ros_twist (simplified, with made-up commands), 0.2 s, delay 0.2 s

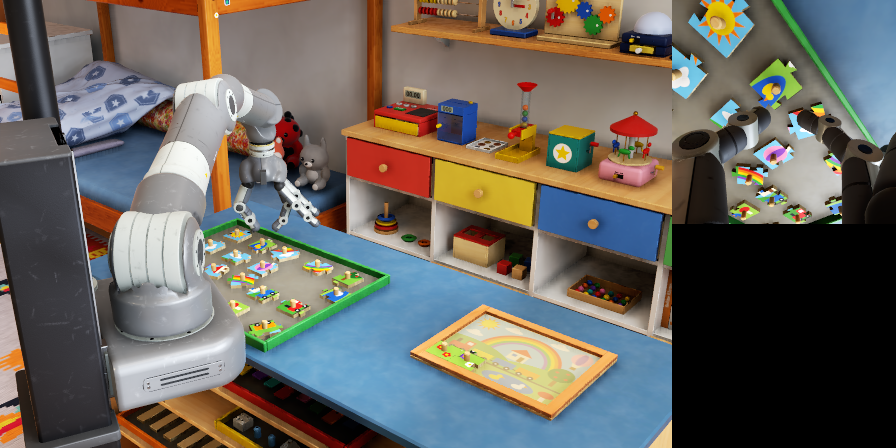R 439 658 80, 0 -1 -100, 95 -31 0, 27, tips 0 -26 175, 30 123 159, 0 24 178, -30 119 162. Base. Camera -130 -1078 845, 37 84 -39, 91 -40 -2

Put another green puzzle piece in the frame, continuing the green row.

twist: {linear: {x: -0.003, y: 0.012, z: -0.023}, angular: {x: 0.00, y: 0.02, z: -0.02}}
gripper: {position: 0.027}
thumb: {thumb_x: 0.000, thumb_y: 0.000, thumb_z: 0.000}
index: {index_x: 0.000, index_y: 0.000, index_z: 0.000}
middle: {middle_x: 0.000, middle_y: 0.000, middle_z: 0.000}
ring: {ring_x: 0.000, ring_y: -0.006, ring_z: 0.005}
cmd_vel: {linear: {x: 0.000, y: 0.000}, angular: {z: 0.00}}
